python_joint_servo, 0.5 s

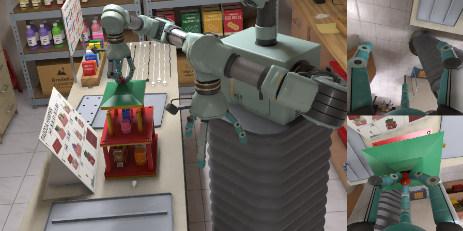R joints 109 106 -81 121 -147 157 -58, 219 -533 360, 0 0 -100, -99 -13 0, 18, tips 0 -16 145, 14 8 146, -15 9 146. L joints 116 37 -85 106 -111 130 -63, 423 162 465, 0 0 -100, 0 -100 0, 142, tips 0 82 147, 71 -41 147, -71 -41 147. Torso joints 503. Base. Camera 1120 918 1124, -54 -69 -49, -76 65 -8
right.servo_j([1.903, 1.848, -1.406, 2.111, -2.571, 2.737, -1.016])
right.gripper.move(0.018)
right.move_thumb(0.000, -0.016, 0.145)
right.move_index(0.014, 0.008, 0.146)
right.move_middle(-0.015, 0.009, 0.146)
left.servo_j([2.022, 0.647, -1.483, 1.856, -1.930, 2.264, -1.108])
left.gripper.move(0.142)
left.move_thumb(0.000, 0.082, 0.147)
left.move_index(0.071, -0.041, 0.147)
left.move_middle(-0.071, -0.041, 0.147)
torso.move(0.503)
base.move(0.000, 0.000, 0.000)

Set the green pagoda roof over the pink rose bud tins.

right.servo_j([1.885, 1.850, -1.402, 2.120, -2.548, 2.705, -0.986])
right.gripper.move(0.003)
right.move_thumb(0.000, 0.002, 0.135)
right.move_index(-0.009, -0.005, 0.130)
right.move_middle(0.010, -0.005, 0.129)
left.servo_j([2.023, 0.647, -1.482, 1.857, -1.930, 2.264, -1.107])
